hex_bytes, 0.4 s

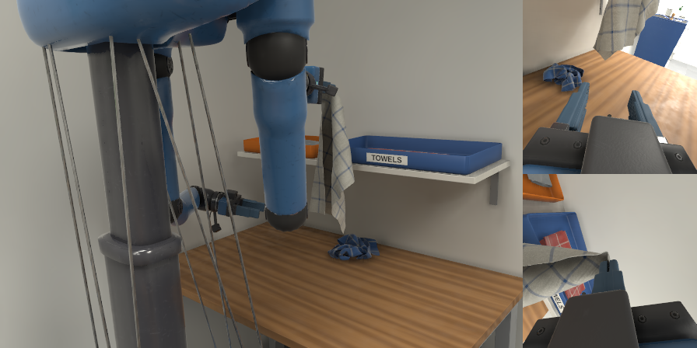R 188 41 1319, 62 14 78, 11 -99 9, 2. L -33 418 1435, 95 18 -24, -25 2 -97, 58. Camera 623, -1 20 98, 100 5 0

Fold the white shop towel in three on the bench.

8A88AE8057FD85F79BFF080580B7D97F286C7B85A2
